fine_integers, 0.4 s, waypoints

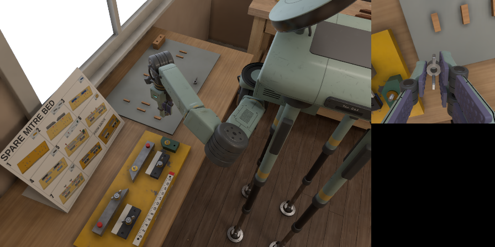R 537 130 101, 1 -1 -100, -28 -96 1, 15. Base. Camera 160 802 1007, 24 -57 -79, -92 -40 1
53675,12952,10087,31044,-4361,104,1532,0,0,0

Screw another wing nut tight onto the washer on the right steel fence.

53724,22800,10087,30775,6251,85,29,-47,-30,0
